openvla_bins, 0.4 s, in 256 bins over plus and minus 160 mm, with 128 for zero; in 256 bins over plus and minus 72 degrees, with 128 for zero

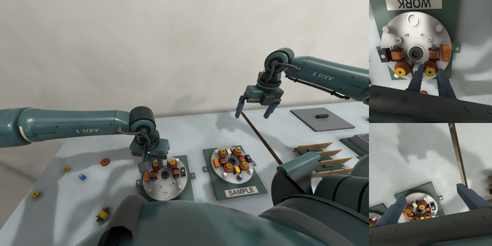R 280 -33 509, -1 73 68, 100 2 0, 110. L -108 148 456, 0 73 68, -99 -9 9, 29. Base. Camera 1297, 0 -74 -68

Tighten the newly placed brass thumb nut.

128 128 128 128 128 128 255 128 128 128 128 61 66 66 128 128 128
